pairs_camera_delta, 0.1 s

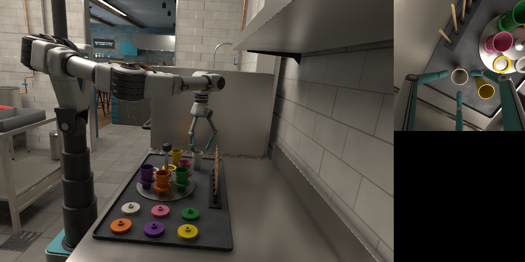R 6 72 1054, -6 96 27, -100 -7 3, 64, tips 0 -38 200, 33 19 199, -34 19 200. Base. Camera 462, 6 -96 -26

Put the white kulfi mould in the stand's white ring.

position x=-1 y=+25 z=+6 grip=-8 thumb thumb_x=+0 thumb_y=+5 thumb_z=+0 index index_x=-4 index_y=-2 index_z=+0 middle middle_x=+5 middle_y=-3 middle_z=+0 | base forward=+0 left=+0 turn_left=+0.0
